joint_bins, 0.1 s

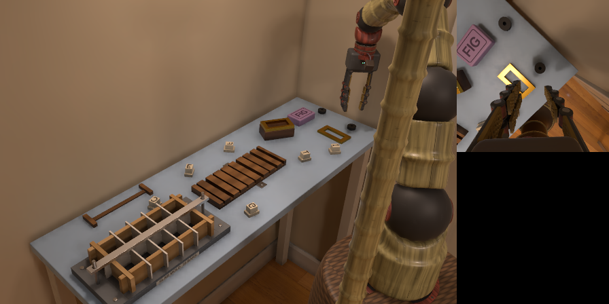R joints 29 23 18 79 1 61 -5, 595 -308 116, -1 3 -100, -42 -91 -2, 44. Torso joints 138. Camera -440 662 834, 74 -37 -56, -44 -90 2

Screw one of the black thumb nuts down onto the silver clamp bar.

130 133 129 126 128 124 131 84 128
